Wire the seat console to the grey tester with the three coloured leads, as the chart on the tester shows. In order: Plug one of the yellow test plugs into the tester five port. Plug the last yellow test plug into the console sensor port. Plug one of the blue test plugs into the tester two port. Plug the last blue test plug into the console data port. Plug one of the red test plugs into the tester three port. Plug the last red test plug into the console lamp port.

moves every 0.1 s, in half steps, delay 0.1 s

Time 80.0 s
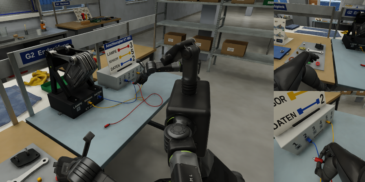C530 R492670580436576485519535592002t517534606i518557608m506545563r490543556l478542551e596628562 L443644369508576564599500487096t515512623i521394624m504394625r487393622l472396602e530620296

R499520632487540491500t501506497i501493496
R488522613487540491500t501507496i502492495
R478522587488538493500t501508496i502491495
R477516551492528495500t501509496i502490495
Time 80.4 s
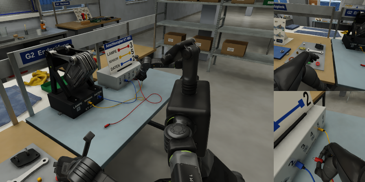C530 R491674602438578493543541580002t517534606i519557608m506545563r490543556l478542551e586623565 L443644369508577564599500487096t515512623i521394624m504394625r487393622l472396602e530620296

R484510523496518498500t502510495i502489494
Rt501509496i501491495
R498500500t501505498i500494497
Rt501504498i500495497
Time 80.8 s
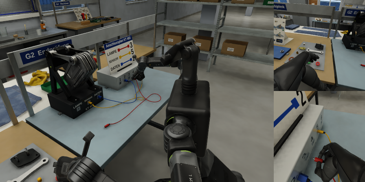C530 R489676605438578497550543576002t517534606i518557608m506545563r490543556l478542551e582621566 L443644369508577564599500487096t515512623i521394624m504394625r487393622l472396602e530620296

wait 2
Ri501494497
hold
R498498498
R496498498
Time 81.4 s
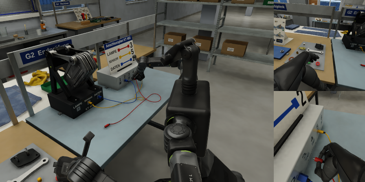C530 R489676605438578497550542576002t518534606i519557609m506545563r490543556l478542551e581621566 L443644369508577564599500487096t515512623i521394624m504394625r487393622l472396602e530620296

hold
hold
R500500500
hold
R496500502498500498500
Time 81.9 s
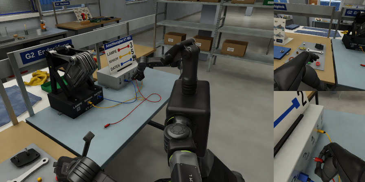C530 R489676605438578497550542576002t518534606i519557609m506545563r490543556l478542551e581621566 L443644369508576564599500487096t515512623i521394624m504394625r487393622l472396602e530620296

R490500505498502496500e482488505
R483498507498504496500e474484504
R483498509e474486504
R483498509e478492503
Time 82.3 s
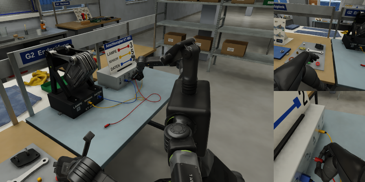C530 R486676606440580497552542574002t518534606i519557609m506545563r490543556l478542551e577619566 L443644369508577564599500487096t515512623i521394624m504394625r487393622l472396602e530620296

R487498509e484494503
R492498505
R494500506
R494500504
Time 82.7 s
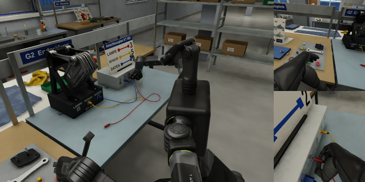C530 R485676608440580497552542574002t518534606i519557609m506545563r490543556l478542551e575618566 L443644369508577564599500487096t515512623i521394624m504394625r487393622l472396602e530620296

R492500503
R494498504
hold
R496498502t501506497i501492496
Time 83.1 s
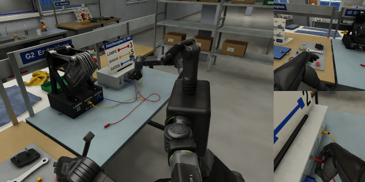C530 R484676608440580497552542574002t517534606i519557608m506545563r490543556l478542551e574618566 L443644369508576564599500487096t515512623i521394624m504394625r487393622l472396602e530620296

Rt501507497
Rt501508497i502491495
Rt502511495i503488493m500500501
Rt503519489i504481487r500500501l500500501
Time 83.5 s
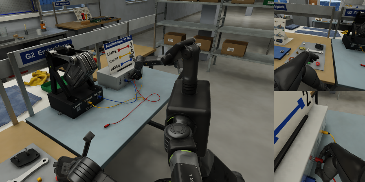C530 R484676608440580497552542574002t517534606i522557609m506545563r490543556l478542551e574618566 L443644369508576564599500487096t515512623i521394624m504394625r487393622l472396602e530620296

Rt504524484i502476481
R486494499
R484496503t507525484i504475481r500500499l501500499
R480496507t506522486i505477483m500500499
